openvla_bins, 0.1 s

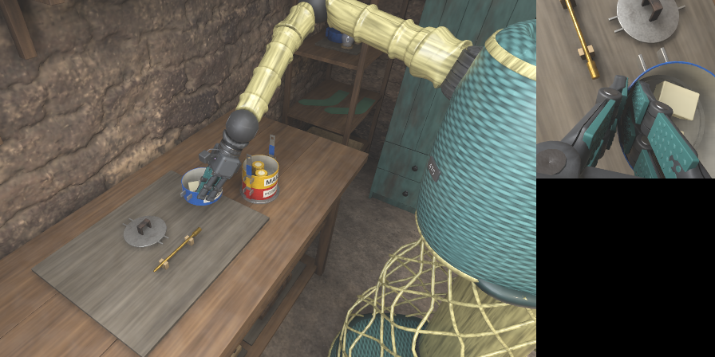R -179 42 1048, -48 78 39, -37 -59 72, 9. Base. Camera 824, 4 -77 -63

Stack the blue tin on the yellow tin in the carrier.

129 113 116 127 127 127 1 128 128 128
